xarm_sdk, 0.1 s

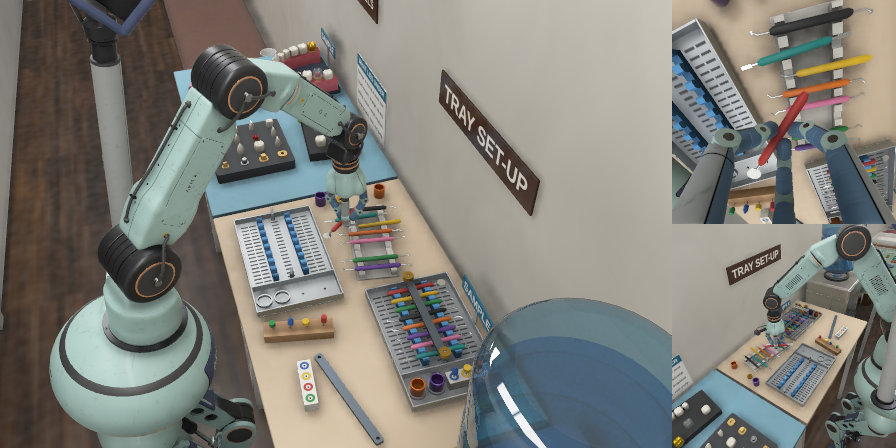R 406 244 102, 1 -1 -100, 71 -70 2, 12, tips 0 -16 147, 11 7 147, -11 7 147. Base. Camera 212 -934 1168, 10 73 -67, 99 -16 -2
arm.set_servo_cartesian([406.2, 244.4, 102.1, 179.0, 0.1, 45.3])
arm.set_gripper_position(73)
arm.move_thumb(0.0, -16.0, 146.5)
arm.move_index(11.5, 6.7, 147.2)
arm.move_middle(-11.1, 6.7, 146.5)
base.move(0.0, 0.0, 0.0)

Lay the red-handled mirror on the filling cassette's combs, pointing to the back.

arm.set_servo_cartesian([395.1, 252.1, 105.1, 179.4, 0.4, 54.8])
arm.set_gripper_position(3)
arm.move_thumb(0.0, -9.0, 143.3)
arm.move_index(8.1, 2.5, 145.2)
arm.move_middle(-6.7, 1.4, 143.5)
base.move(0.0, -0.1, 0.0)
